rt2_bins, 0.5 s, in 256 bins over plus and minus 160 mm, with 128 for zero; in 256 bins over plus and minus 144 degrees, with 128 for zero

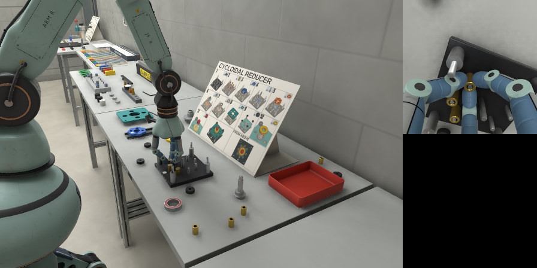R 323 -111 836, 0 0 -100, 91 -41 0, 8, tips 0 -12 146, 11 6 146, -11 6 146. Base. Camera -169 -784 1305, 62 66 -42, 73 -68 0

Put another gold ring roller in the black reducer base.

0 123 117 169 128 128 128 214 128 118 129 138 134 130 118 134 130 128 128 128
